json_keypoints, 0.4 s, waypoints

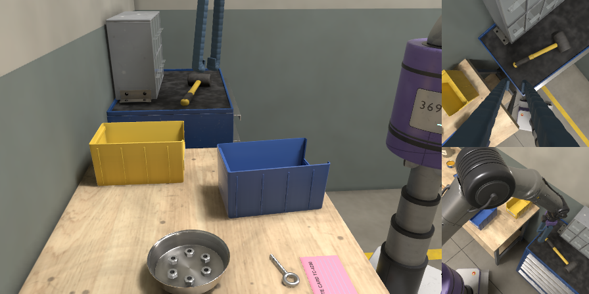R 334 -706 226, 9 -5 -99, -100 0 -9, 46. Camera 1260 162 494, -69 -59 -42, -65 76 0
{"arm": {"points": [323.0, -699.6, 345.7, 366.8, -705.8, 229.3, 300.8, -705.9, 223.3]}}

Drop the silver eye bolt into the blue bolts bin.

{"arm": {"points": [405.0, -602.9, 345.3, 440.7, -588.9, 227.3, 384.0, -616.7, 223.8]}}
